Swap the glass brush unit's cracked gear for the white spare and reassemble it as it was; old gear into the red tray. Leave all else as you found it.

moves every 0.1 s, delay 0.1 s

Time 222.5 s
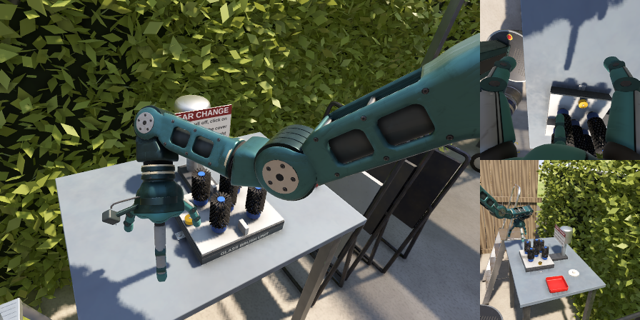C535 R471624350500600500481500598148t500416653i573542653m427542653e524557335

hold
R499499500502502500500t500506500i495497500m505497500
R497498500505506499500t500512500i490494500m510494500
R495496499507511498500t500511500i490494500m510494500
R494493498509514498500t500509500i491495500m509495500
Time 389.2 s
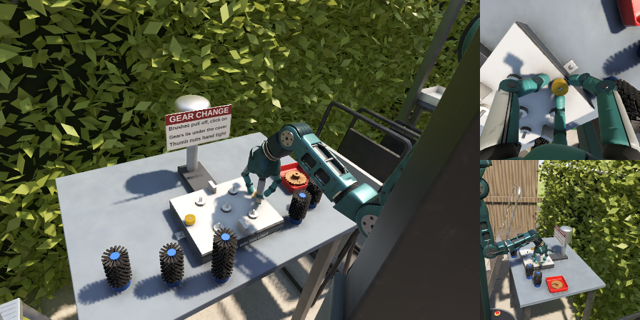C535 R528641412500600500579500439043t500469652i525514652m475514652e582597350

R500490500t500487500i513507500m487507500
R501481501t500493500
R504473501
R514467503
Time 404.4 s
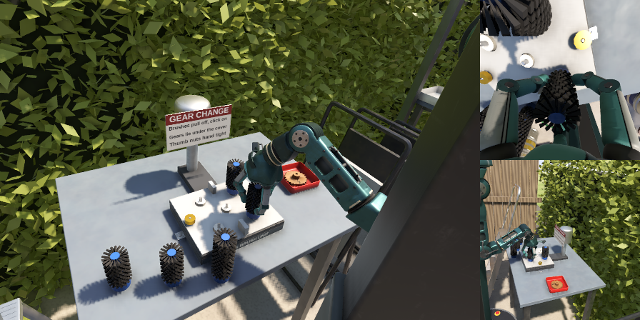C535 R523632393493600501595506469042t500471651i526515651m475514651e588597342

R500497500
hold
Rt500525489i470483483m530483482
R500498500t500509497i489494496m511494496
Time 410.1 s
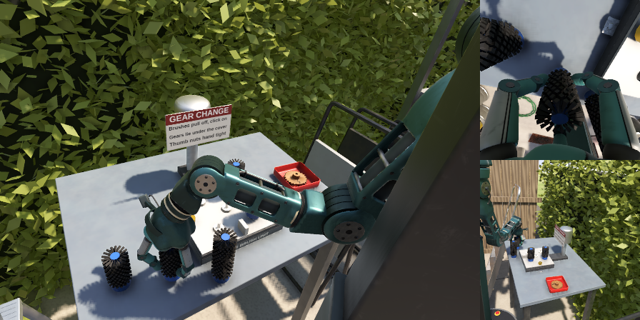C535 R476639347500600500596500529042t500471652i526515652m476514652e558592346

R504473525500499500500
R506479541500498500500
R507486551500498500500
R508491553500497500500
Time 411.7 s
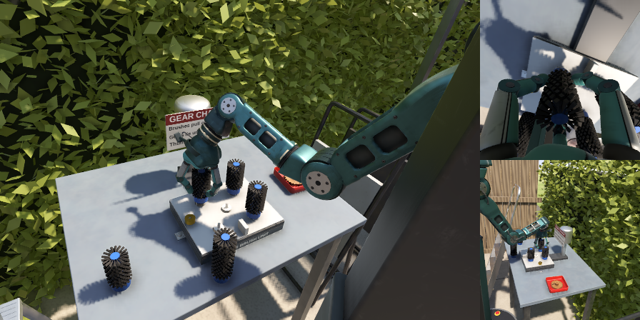C535 R486630401499600500593501537042t500471652i526515652m476514652e554586369

Ri462477473m538477473
hold
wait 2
R500506500
R500513500
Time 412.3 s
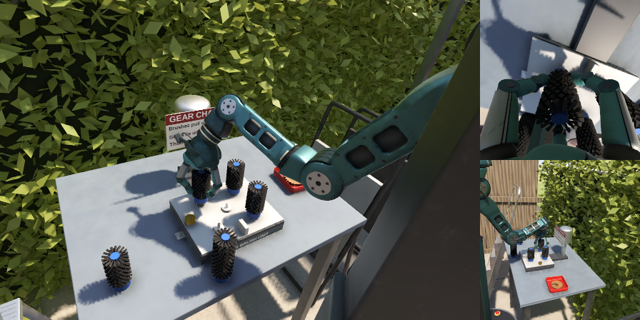C535 R486631401499600500593501537042t500471652i526515652m476514652e554586368

R501518500
R501521500
R501521500
R500519500
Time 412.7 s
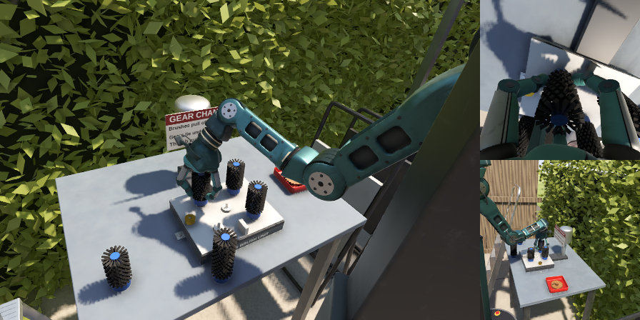C535 R486633401497600500593503537042t500471651i526515651m476514651e554586368

R500511500
R500502500
R500499500
R500497500
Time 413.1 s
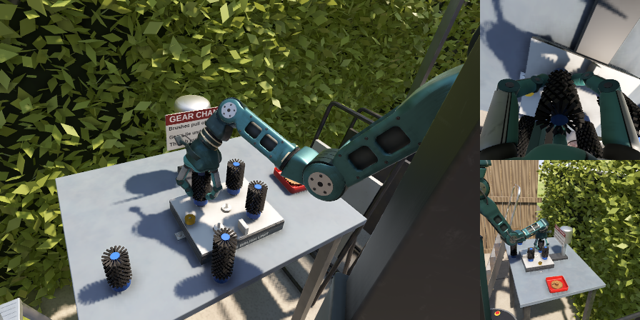C535 R486633401498600500593502537042t500471651i526515651m476514651e554586368

Ri462478474m539477472
R500497500
hold
hold
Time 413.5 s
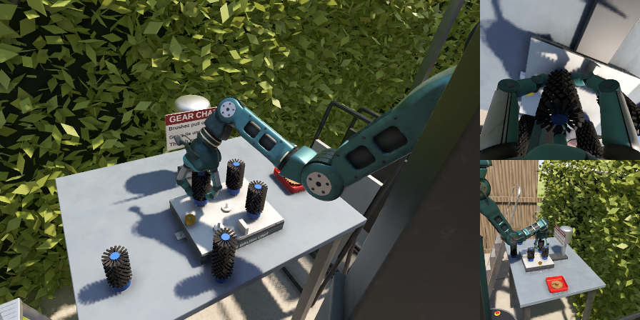C535 R486632401499600499593501537042t500471651i526515651m476514651e554586368

R500498500t500518493i478488490m522487489
R500499500t500499500i499500500m501500500
Ri501500500m499500500
Rt500499500i501500500m499500500
Rt500499500i501500500m499500500
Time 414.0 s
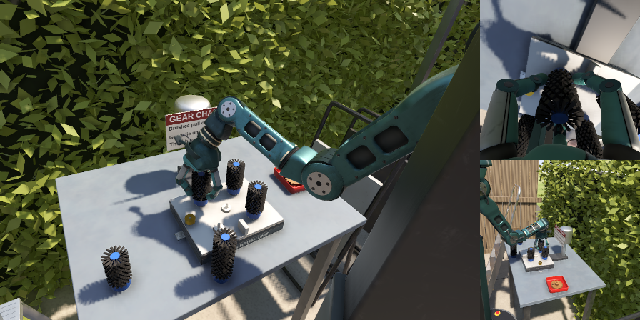C535 R486632401499600500593501537047t500468652i528516652m474515652e554586368

Rt500498500i501501500m499501500
Rt500491500i508504500m491505500
R501499500t500486500i512507500m485509499
R501496499t500489500i510506500m488507500
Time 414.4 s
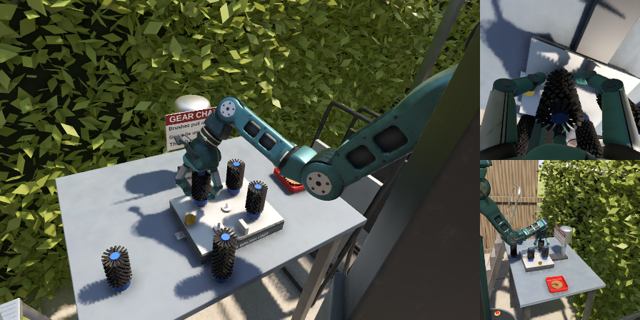C535 R486632401499600500593501537058t500462652i532519652m468518652e554586368

R501491499m494504500
R500481500
R500471500
R500461500
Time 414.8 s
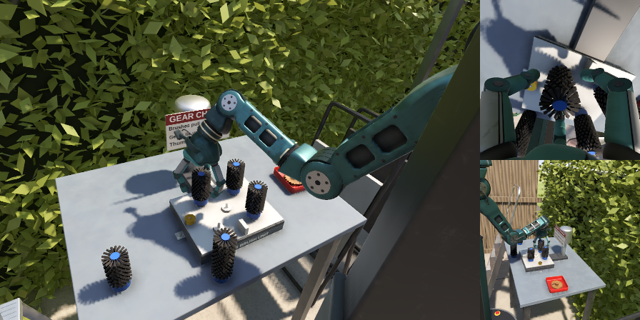C535 R486626401499600500593501537076t500454652i540523652m460523652e554586369

R498456497500500500500
R490465485
R482480471
R476497461
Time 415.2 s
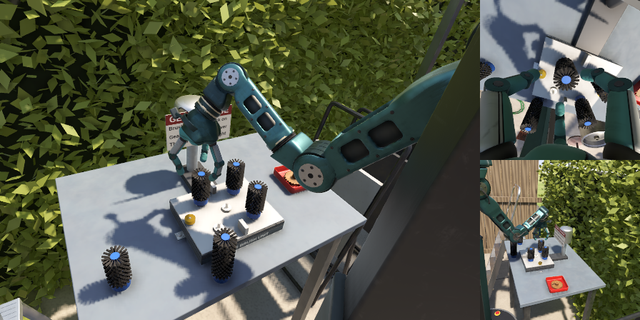C535 R483611397498600500593502537076t500454652i540523652m460523652e549583370

R473506457
R473511456
R474511457500500500500
R474511456
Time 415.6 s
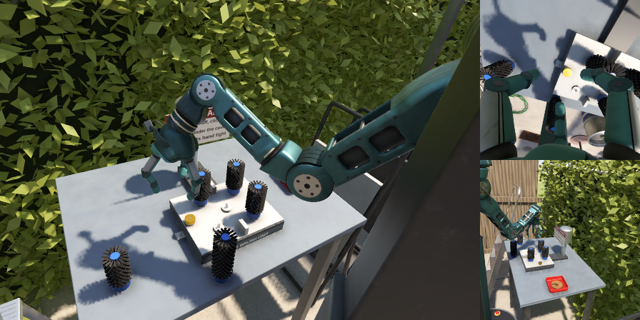C535 R471613379499600500593501537076t500454652i540523652m460523652e544583363

R473511457500500500500
R473511456
R473511456
R474511457
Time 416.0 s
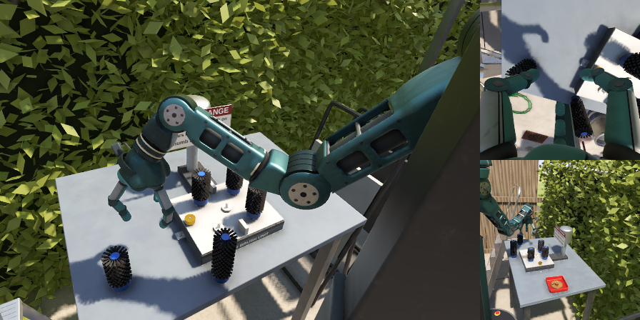C535 R460618361500600500593500537076t500454652i540523652m460523652e538580355

R475510459
R479508465
R484506474
R492503486
